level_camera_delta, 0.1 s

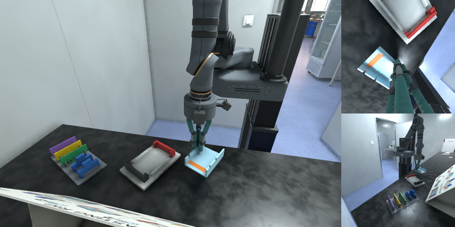R 83 424 479, 0 100 0, -77 0 64, 11. Base. Camera 505, -2 51 86, 100 4 0

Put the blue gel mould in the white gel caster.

R500500500500500500490 B558500500
